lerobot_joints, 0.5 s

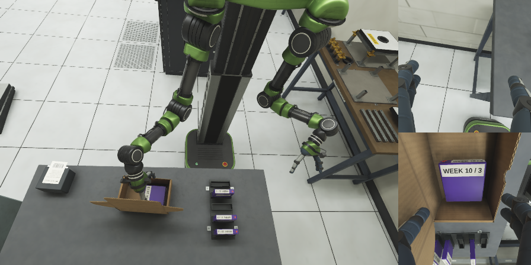R joints 33 17 91 33 -77 154, 569 -428 1007, 5 25 -97, -100 1 -5, 106, tips 0 -62 145, 12 61 147, -12 61 146. L joints 36 -8 123 56 -100 59, 487 340 1065, 67 3 -74, 6 -100 0, 126, tips 0 75 145, 12 -74 147, -12 -74 147. Torso joints 756. Base. Camera 795 -292 1930, -50 10 -86, 2 99 10
{"right_j1.pos": 32.9, "right_j2.pos": 16.9, "right_j3.pos": 91.2, "right_j4.pos": 32.5, "right_j5.pos": -76.8, "right_j6.pos": 154.5, "right_grip.pos": 84, "right_thumb_x.pos": 0.0, "right_thumb_y.pos": -61.9, "right_thumb_z.pos": 145.1, "right_index_x.pos": 11.5, "right_index_y.pos": 61.2, "right_index_z.pos": 147.0, "right_middle_x.pos": -11.5, "right_middle_y.pos": 61.4, "right_middle_z.pos": 146.2, "left_j1.pos": 36.2, "left_j2.pos": -8.1, "left_j3.pos": 123.0, "left_j4.pos": 56.4, "left_j5.pos": -99.5, "left_j6.pos": 59.3, "left_grip.pos": 100, "left_thumb_x.pos": 0.0, "left_thumb_y.pos": 75.2, "left_thumb_z.pos": 145.4, "left_index_x.pos": 11.5, "left_index_y.pos": -74.1, "left_index_z.pos": 146.5, "left_middle_x.pos": -11.5, "left_middle_y.pos": -74.1, "left_middle_z.pos": 146.5, "t1.pos": 756.1, "forward.pos": 0.0, "left.pos": 0.0, "turn_left.pos": 0.0}

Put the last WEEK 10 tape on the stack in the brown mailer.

{"right_j1.pos": 21.8, "right_j2.pos": 3.7, "right_j3.pos": 109.7, "right_j4.pos": 33.1, "right_j5.pos": -72.9, "right_j6.pos": 141.8, "right_grip.pos": 84, "right_thumb_x.pos": 0.0, "right_thumb_y.pos": -62.1, "right_thumb_z.pos": 145.1, "right_index_x.pos": 11.5, "right_index_y.pos": 61.7, "right_index_z.pos": 146.9, "right_middle_x.pos": -11.5, "right_middle_y.pos": 61.6, "right_middle_z.pos": 146.2, "left_j1.pos": 36.1, "left_j2.pos": -8.1, "left_j3.pos": 122.9, "left_j4.pos": 56.4, "left_j5.pos": -99.5, "left_j6.pos": 59.3, "left_grip.pos": 100, "left_thumb_x.pos": 0.0, "left_thumb_y.pos": 75.2, "left_thumb_z.pos": 145.4, "left_index_x.pos": 11.5, "left_index_y.pos": -74.1, "left_index_z.pos": 146.5, "left_middle_x.pos": -11.5, "left_middle_y.pos": -74.1, "left_middle_z.pos": 146.5, "t1.pos": 756.1, "forward.pos": 0.0, "left.pos": 0.1, "turn_left.pos": 0.0}
